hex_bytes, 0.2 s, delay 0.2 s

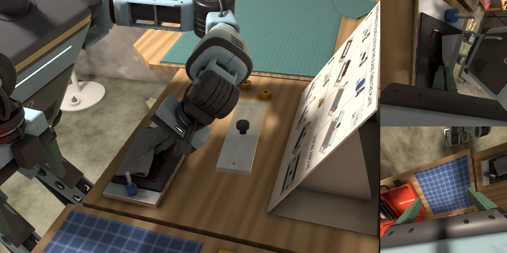R -276 443 448, 0 100 0, 43 0 90, 110. L -127 587 717, -64 73 24, -69 -68 25, 4. Camera 635, -6 60 80, 100 9 0

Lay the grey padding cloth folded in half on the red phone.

800800800800800800000800800800800800800F62
